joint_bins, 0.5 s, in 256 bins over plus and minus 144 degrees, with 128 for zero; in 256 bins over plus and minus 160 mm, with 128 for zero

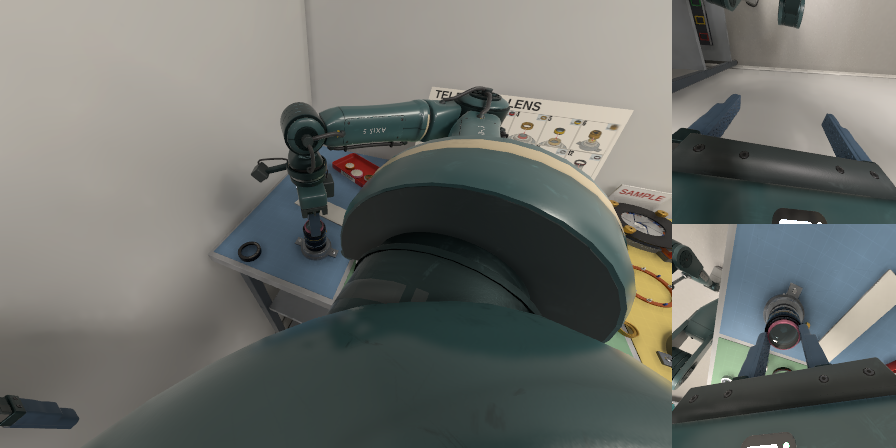R joints 37 86 -36 136 -91 93 3, 294 -328 943, -1 0 -100, 71 -70 0, 40. L joints 77 46 -73 127 87 -102 80, 347 152 958, 1 1 -100, 0 100 1, 110. Torso joints 376. Base. Head -58 47. Camera 72 -67 1303, 36 -58 -73, -85 -53 0

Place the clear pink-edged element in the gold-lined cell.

128 128 128 128 128 128 128 128 128 128 128 128 128 128 128 255 128 128 128 128 128 128
